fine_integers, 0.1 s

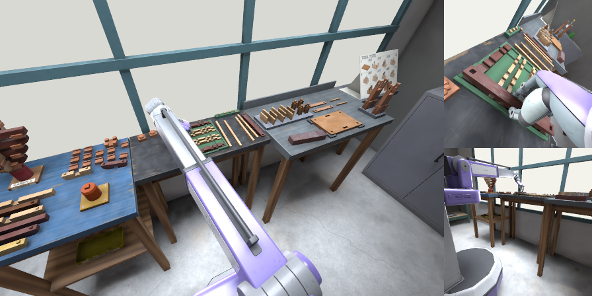R 805 19 863, 0 7 -100, -1 -100 -7, 18, tips 14 30 122, 23 63 123, 6 63 123, -8 28 65, -17 31 56. Base. Camera 33 138 1487, 67 -30 -68, -41 -91 0
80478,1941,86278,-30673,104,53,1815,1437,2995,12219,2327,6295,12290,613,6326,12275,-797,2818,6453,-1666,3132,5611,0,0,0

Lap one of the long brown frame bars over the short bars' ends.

80445,1970,85790,-30671,100,51,346,1619,4217,11815,2285,5731,12189,545,5730,12063,-810,2823,6302,-1623,3073,5761,-3,12,0
